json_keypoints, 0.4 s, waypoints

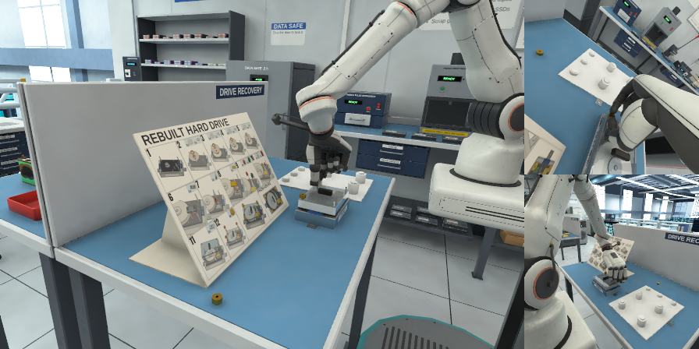R 487 178 54, 1 -4 -100, -4 -100 4, 0, tips 21 51 154, 26 82 156, 9 62 96, -13 57 86, -30 57 77. Base. Camera 218 1053 369, 45 -84 -31, -88 -48 4
{"arm": {"points": [485.9, 182.5, 173.7, 487.0, 188.2, 53.4, 486.3, 168.2, 54.1], "thumb": [20.8, 50.6, 154.3], "index": [25.8, 82.0, 156.1], "middle": [9.0, 61.7, 96.1], "ring": [-13.5, 56.7, 85.8], "little": [-29.6, 56.8, 77.5]}, "base": [0.0, 0.0, 0.000]}

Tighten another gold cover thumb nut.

{"arm": {"points": [489.8, 182.7, 172.1, 494.5, 186.6, 51.8, 478.7, 174.5, 52.5], "thumb": [28.9, 75.5, 140.3], "index": [30.8, 58.6, 141.9], "middle": [9.0, 62.2, 90.8], "ring": [-14.0, 57.8, 81.8], "little": [-30.0, 58.4, 73.5]}}
